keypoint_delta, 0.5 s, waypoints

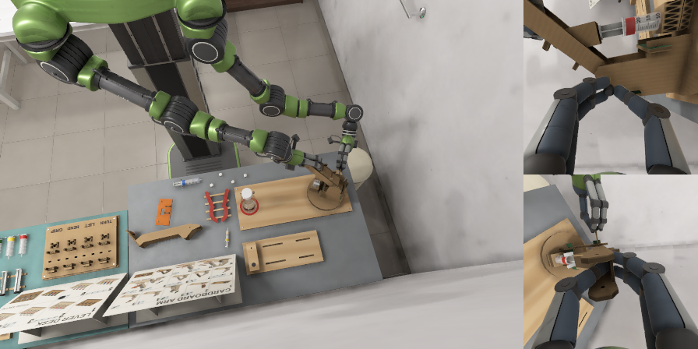R 192 1027 443, 85 52 -4, 50 -84 -22, 0, tips 0 -8 145, 12 6 146, -12 6 146. L 314 1140 484, -32 -3 -95, 23 97 -11, 5, tips 0 12 145, 12 -10 146, -12 -10 146. Base. Camera 2096, -1 93 37, 100 1 0

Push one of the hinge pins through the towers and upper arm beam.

R500500500501500500501500500t500524488i500476486m500474484 L498500493500496501502505500t500492497i500508497m500507497 B500500500
